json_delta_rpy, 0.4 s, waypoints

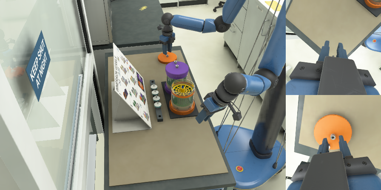R 500 -343 66, 0 0 -100, 81 58 0, 32. L 488 436 219, 38 -20 -90, -84 -48 -24, 25. Base. Camera 765 1216 1026, -4 -77 -64, -99 10 -5

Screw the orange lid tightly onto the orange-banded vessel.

{"right": {"position": {"x": -1.2, "y": -0.9, "z": -27.4}}, "left": {"position": {"x": -0.1, "y": 0.1, "z": 0.0}}, "base": {"forward": 0.0, "left": -0.1, "turn_left": 0.0}}
